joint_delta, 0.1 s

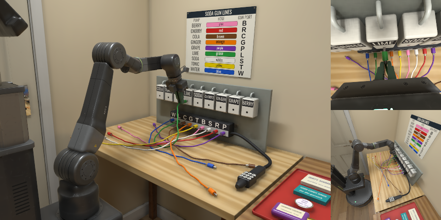R joints -13 33 56 -4 69 13, 699 61 200, 37 1 -93, 2 -100 0, 8. Torso joints 264. Base. Camera -368 -861 501, 70 68 -24, 70 -72 1

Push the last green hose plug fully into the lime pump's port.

R501513483497499499492 B500500500
